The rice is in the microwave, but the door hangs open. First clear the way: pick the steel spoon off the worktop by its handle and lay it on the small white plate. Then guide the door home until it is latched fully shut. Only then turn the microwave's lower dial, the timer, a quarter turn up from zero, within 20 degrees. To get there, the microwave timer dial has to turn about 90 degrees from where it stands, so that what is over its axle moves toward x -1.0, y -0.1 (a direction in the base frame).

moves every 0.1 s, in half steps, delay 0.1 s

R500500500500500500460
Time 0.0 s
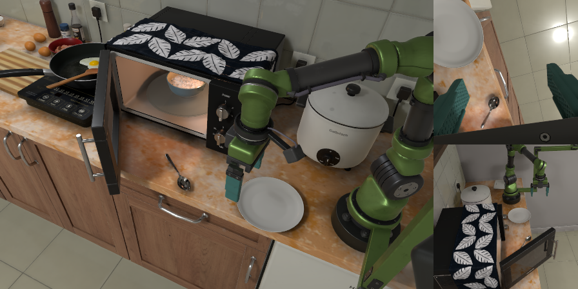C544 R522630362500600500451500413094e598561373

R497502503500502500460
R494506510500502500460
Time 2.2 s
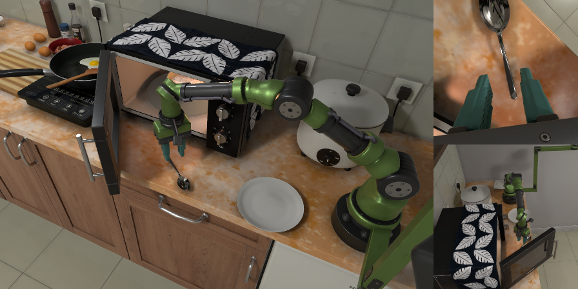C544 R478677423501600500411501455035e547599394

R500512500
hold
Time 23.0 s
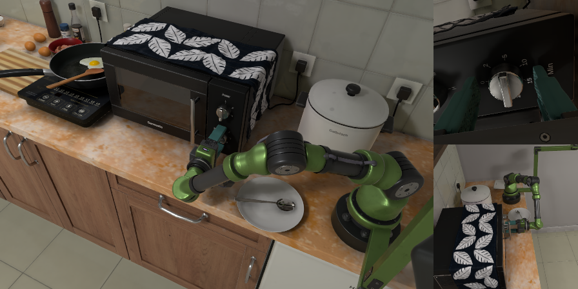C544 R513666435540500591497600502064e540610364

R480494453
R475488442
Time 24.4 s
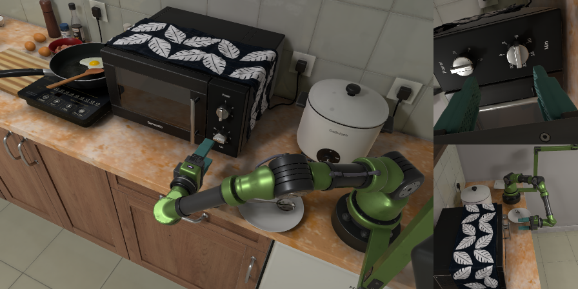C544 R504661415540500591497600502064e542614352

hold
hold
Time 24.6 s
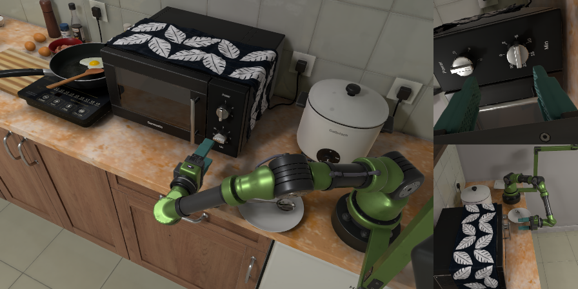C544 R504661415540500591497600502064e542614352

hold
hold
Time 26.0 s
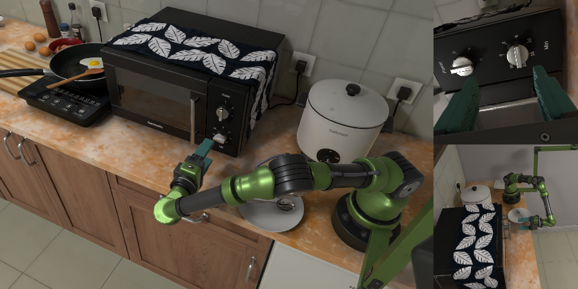C544 R504661415540500591497600502064e542614352

hold
hold
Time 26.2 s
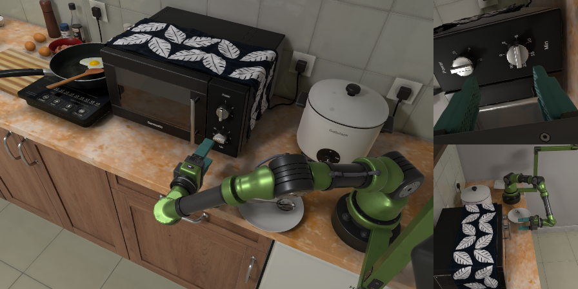C544 R504661415540500591497600502064e542614352

hold
hold
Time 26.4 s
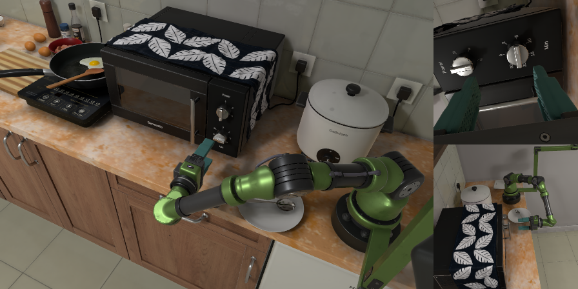C544 R504661415540500591497600502064e542614352

hold
hold
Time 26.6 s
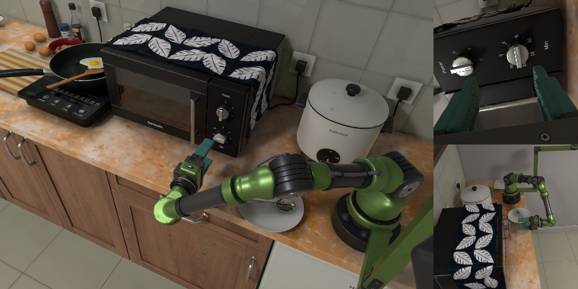C544 R504661415540500591497600502064e542614352

hold
hold
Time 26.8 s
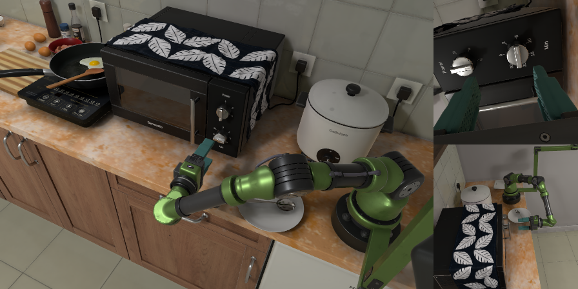C544 R504661415540500591497600502064e542614352

done
